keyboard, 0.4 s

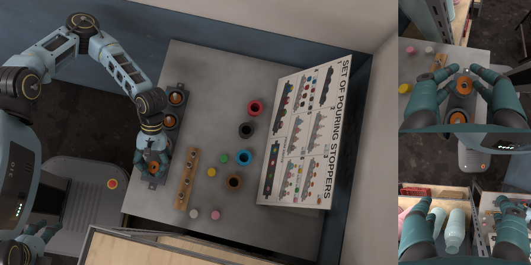R -350 947 -41, 0 100 0, 16 0 99, 112, tips 19 -66 131, 19 66 131, -19 66 131, -19 -66 131. L -144 1196 189, -5 71 -70, -100 0 7, 17, tips 19 16 130, 19 -17 130, -19 -23 131, -19 23 131. Base. Camera 1295, -1 97 24, 100 1 0

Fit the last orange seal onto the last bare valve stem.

L> d1 f25 x1
